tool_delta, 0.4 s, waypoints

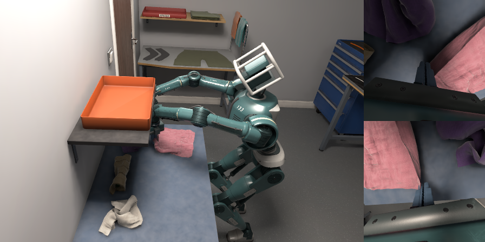R -111 981 1408, 17 97 -17, -99 17 -4, 2. L -109 974 1216, -1 100 -1, 83 1 56, 2. Base. Camera 1028, 3 56 83, 100 -6 0

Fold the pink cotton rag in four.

R500502500500500500498 L500499502500500499498 B500500500
